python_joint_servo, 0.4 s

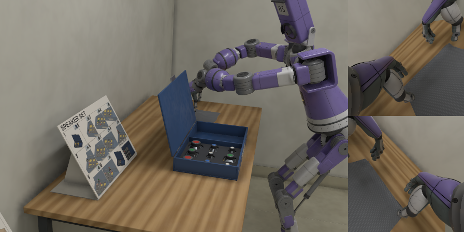R joints 118 60 -112 87 73 -38 33, 593 -330 75, -6 0 -100, 99 10 -6, 55, tips 15 12 125, 21 82 126, 4 82 126, -12 82 122. L joints 101 -4 -85 54 55 -56 35, 618 -144 77, -5 2 -100, -87 49 5, 56, tips 15 -12 125, 21 -82 125, 4 -82 125, -12 -83 122. Torso joints 411. Base. Camera 648 2037 771, 2 -95 -32, -100 -4 4
right.servo_j([2.062, 1.045, -1.961, 1.516, 1.268, -0.655, 0.574])
right.gripper.move(0.055)
right.move_thumb(0.015, 0.012, 0.125)
right.move_index(0.021, 0.082, 0.126)
right.move_middle(0.004, 0.082, 0.126)
right.move_ring(-0.012, 0.082, 0.122)
left.servo_j([1.770, -0.063, -1.482, 0.947, 0.955, -0.976, 0.606])
left.gripper.move(0.056)
left.move_thumb(0.015, -0.012, 0.125)
left.move_index(0.021, -0.082, 0.125)
left.move_middle(0.004, -0.082, 0.125)
left.move_ring(-0.012, -0.083, 0.122)
torso.move(0.411)
base.move(0.000, 0.000, 0.000)

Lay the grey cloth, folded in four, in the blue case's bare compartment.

right.servo_j([2.009, 1.104, -1.878, 1.494, 1.689, -0.589, -0.176])
right.gripper.move(0.062)
right.move_thumb(0.015, 0.008, 0.125)
right.move_index(0.021, 0.086, 0.126)
right.move_middle(0.004, 0.086, 0.126)
right.move_ring(-0.012, 0.085, 0.122)
left.servo_j([1.746, 0.075, -1.461, 1.164, 1.132, -0.901, 0.211])
left.gripper.move(0.062)
left.move_thumb(0.015, -0.009, 0.125)
left.move_index(0.021, -0.085, 0.125)
left.move_middle(0.004, -0.086, 0.125)
left.move_ring(-0.012, -0.086, 0.122)
